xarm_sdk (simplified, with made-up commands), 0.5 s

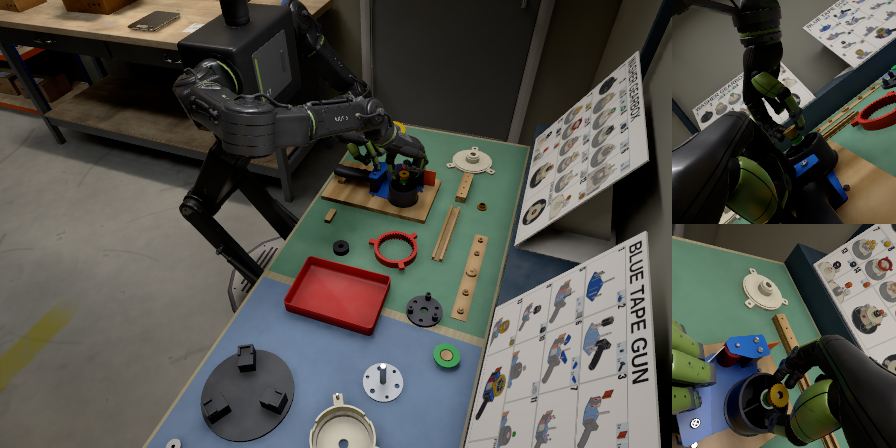R 478 -70 104, -1 -1 -100, 77 64 -1, 32, tips 15 23 124, 24 71 126, 6 70 125, -10 40 66, -21 39 59. L 394 -37 79, 63 -19 -75, -72 20 -66, 0, tips 21 -44 80, 17 -48 124, 6 -44 74, -10 -40 66, -22 -38 60. Base. Camera 712 -921 799, -33 63 -70, 92 40 -7
right.set_servo_cartesian([477.7, -70.4, 104.3, -179.2, 0.4, 129.9])
right.set_gripper_position(287)
right.move_thumb(14.7, 23.0, 124.5)
right.move_index(24.0, 70.7, 125.6)
right.move_middle(6.0, 70.1, 125.1)
right.move_ring(-10.3, 40.4, 65.8)
right.move_little(-21.3, 39.0, 59.3)
left.set_servo_cartesian([394.4, -36.7, 79.4, -138.5, -0.8, -106.0])
left.set_gripper_position(0)
left.move_thumb(21.0, -44.1, 80.2)
left.move_index(17.2, -47.7, 124.0)
left.move_middle(6.1, -43.5, 74.4)
left.move_ring(-9.8, -40.4, 66.2)
left.move_little(-21.9, -38.3, 59.7)
base.move(0.0, 0.0, 0.0)

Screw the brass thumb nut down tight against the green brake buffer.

right.set_servo_cartesian([478.6, -70.5, 103.6, -179.3, 0.1, 165.5])
right.set_gripper_position(288)
right.move_thumb(14.9, 23.1, 124.5)
right.move_index(24.1, 71.5, 125.7)
right.move_middle(6.0, 70.2, 125.0)
right.move_ring(-10.3, 39.7, 65.8)
right.move_little(-21.7, 39.8, 58.5)
left.set_servo_cartesian([394.0, -36.4, 71.3, -139.4, -0.6, -105.9])
left.move_thumb(21.6, -44.2, 80.9)
left.move_index(19.1, -36.9, 119.3)
left.move_middle(6.2, -43.5, 74.8)
left.move_ring(-9.5, -40.2, 66.7)
left.move_little(-21.8, -38.5, 60.3)
base.move(0.1, 0.0, 0.0)
